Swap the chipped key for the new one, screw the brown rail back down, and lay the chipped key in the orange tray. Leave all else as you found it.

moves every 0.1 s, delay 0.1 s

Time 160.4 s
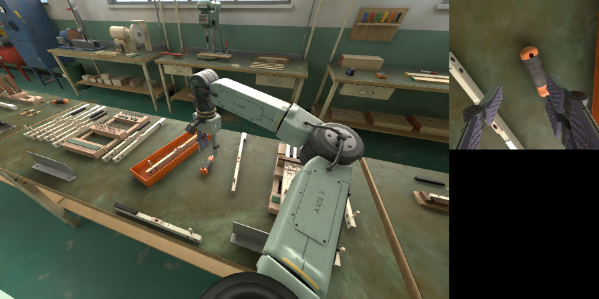C541 R483603371500600500419500559052e556559318

R491520501500475500500
R497507501501491500500
hold
hold
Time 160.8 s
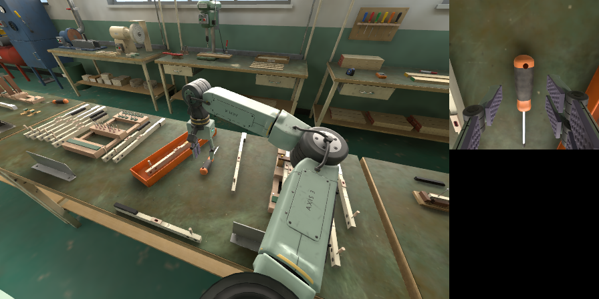C541 R479609371500600500405500531052e553563321

hold
hold
R502517504
R503534508
R503543508499499500500
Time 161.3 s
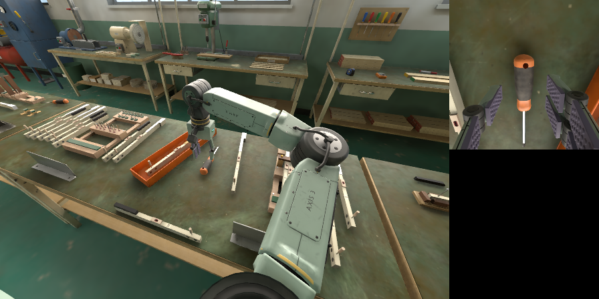C541 R480611372500600501405500531052e553565321

R502539504
R500528501
R500517500
R500507500
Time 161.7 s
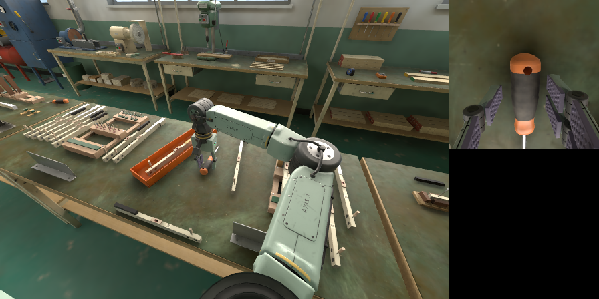C541 R481627374500600499405501531052e554572322

hold
hold
R500500500500500500475
hold
